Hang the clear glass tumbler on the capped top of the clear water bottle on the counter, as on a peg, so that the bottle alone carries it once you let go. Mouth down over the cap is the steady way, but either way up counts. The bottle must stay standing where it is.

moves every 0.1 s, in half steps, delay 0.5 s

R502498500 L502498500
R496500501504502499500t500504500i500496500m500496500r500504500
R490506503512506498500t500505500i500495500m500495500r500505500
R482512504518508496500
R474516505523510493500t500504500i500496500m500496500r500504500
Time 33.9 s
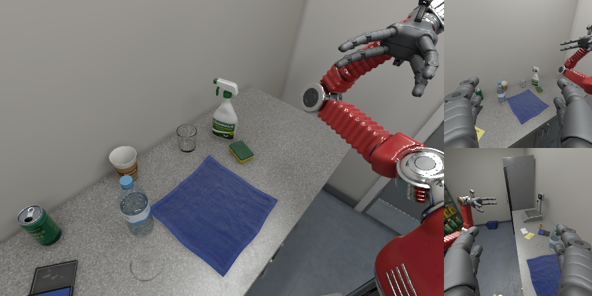C546 R581551359429520433433507574126t518426647i518574647m482574647r482426647e591611421 L538561247464512592593506536126t518574647i518426647m482426647r482574647e578631172

R467520506529512492500t500501500i500499500m500499500r500501500
R465522507533512494500t500507502i500487503m500487503r500513503
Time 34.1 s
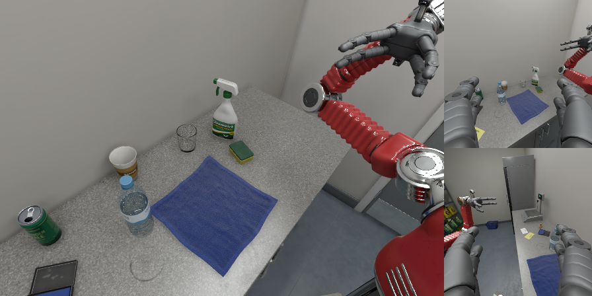C546 R581552359429521433433507574126t518426647i518573647m482573647r482426647e591611421 L538561247464512592593506536126t518574647i518426647m482426647r482574647e578631172

R465526508535512493500t500499500i500499500m500499500r500501500
R465526510537510491500t500501500i500497500m500497500r500503500
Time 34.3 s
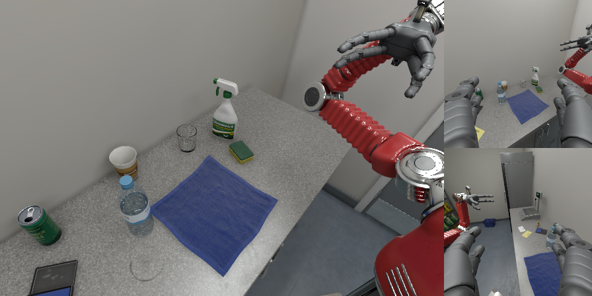C546 R580553359427525436435504576123t518431647i518569647m482569647r482431647e592610421 L538561247464512592593506536126t518574647i518426647m482426647r482574647e578631171

R463526511535508492500t500509501i500488501m500488501r500512501
R463528511535506492500t500500499i500503499m500503499r500497499
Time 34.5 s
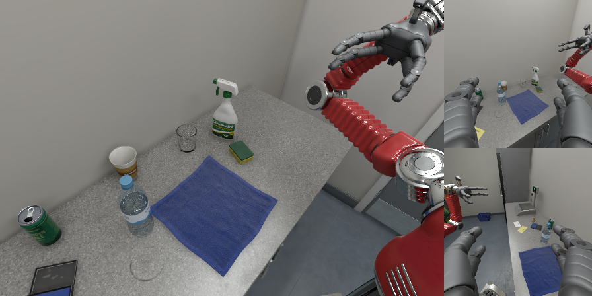C546 R576555360426533441438499578118t518433647i518567647m482567647r482433647e595609422 L538561247464512592593506536126t518574647i518426647m482426647r482574647e578631171

R463530511535504492500
R461530513537504489500
